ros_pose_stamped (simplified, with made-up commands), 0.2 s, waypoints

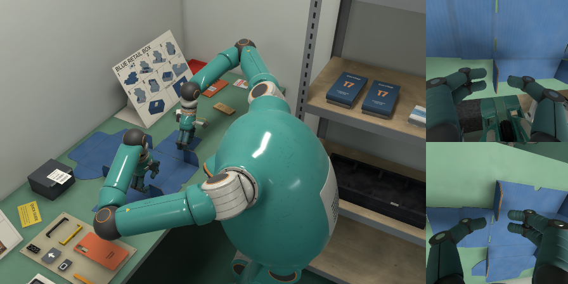R 355 -214 82, 3 18 -98, -1 98 18, 32, tips 0 -25 130, 12 24 131, -12 24 130. L 406 18 83, -2 -19 -98, -19 -96 19, 32, tips 0 25 129, 12 -24 131, -12 -24 131. Base. Camera -188 1023 1201, 26 -73 -63, -95 -33 -1
right_pose: {position: {x: 0.3552, y: -0.2135, z: 0.0816}, orientation: {x: -0.005, y: 0.996, z: 0.089, w: 0.016}}
right_gripper: {position: 0.0324}
right_thumb: {thumb_x: 0.0000, thumb_y: -0.0253, thumb_z: 0.1300}
right_index: {index_x: 0.0115, index_y: 0.0242, index_z: 0.1310}
right_middle: {middle_x: -0.0115, middle_y: 0.0242, middle_z: 0.1305}
left_pose: {position: {x: 0.4063, y: 0.0175, z: 0.0829}, orientation: {x: 0.991, y: -0.097, z: -0.003, w: 0.094}}
left_gripper: {position: 0.0319}
left_thumb: {thumb_x: 0.0000, thumb_y: 0.0249, thumb_z: 0.1295}
left_index: {index_x: 0.0115, index_y: -0.0237, index_z: 0.1306}
left_middle: {middle_x: -0.0115, middle_y: -0.0244, middle_z: 0.1310}
base: {forward: 0.0000, left: 0.0000, turn_left: 0.000}

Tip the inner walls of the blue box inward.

right_pose: {position: {x: 0.3655, y: -0.2627, z: 0.0856}, orientation: {x: -0.005, y: 0.998, z: 0.059, w: 0.010}}
right_gripper: {position: 0.0321}
right_thumb: {thumb_x: 0.0000, thumb_y: -0.0249, thumb_z: 0.1298}
right_index: {index_x: 0.0115, index_y: 0.0246, index_z: 0.1314}
right_middle: {middle_x: -0.0115, middle_y: 0.0243, middle_z: 0.1304}
left_pose: {position: {x: 0.4339, y: 0.0576, z: 0.0870}, orientation: {x: 0.993, y: -0.097, z: 0.000, w: 0.064}}
left_gripper: {position: 0.0318}
left_thumb: {thumb_x: 0.0000, thumb_y: 0.0253, thumb_z: 0.1294}
left_index: {index_x: 0.0115, index_y: -0.0235, index_z: 0.1308}
left_middle: {middle_x: -0.0115, middle_y: -0.0248, middle_z: 0.1313}
